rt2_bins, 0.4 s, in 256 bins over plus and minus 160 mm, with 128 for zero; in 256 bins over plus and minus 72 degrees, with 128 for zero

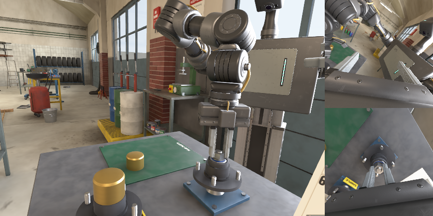R 528 -6 112, 0 0 -100, -55 83 0, 23. L 350 160 357, -29 -95 -7, -89 24 38, 110. Base. Camera 963 131 314, -79 -57 -21, -59 81 3

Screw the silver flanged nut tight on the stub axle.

0 128 128 128 128 128 141 171 128 128 128 128 128 128 0 128 128 128
